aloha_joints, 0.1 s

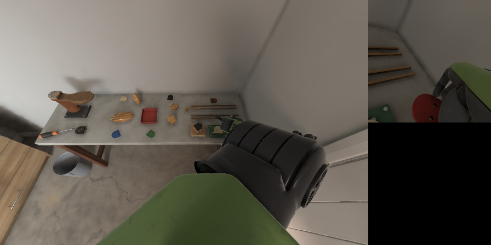R joints -30 46 95 -76 116, 230 -540 83, 2 -10 -99, -9 -99 10, 29, tips 16 17 107, 16 78 108, 6 44 65, -10 42 58. Torso joints 889. Base. Camera 103 -44 828, 40 -33 -86, -63 -78 0
[-0.530, 0.801, 1.665, -1.322, 2.029, 0.30, 0.016, 0.017, 0.107, 0.016, 0.078, 0.108, 0.006, 0.044, 0.065, -0.010, 0.042, 0.058, 0.889, 0.000, 0.000, 0.000]

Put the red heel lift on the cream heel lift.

[-0.417, 0.705, 1.715, -1.577, 2.181, 0.15, 0.016, 0.026, 0.104, 0.017, 0.068, 0.105, 0.006, 0.044, 0.063, -0.010, 0.042, 0.057, 0.888, 0.000, 0.000, 0.000]
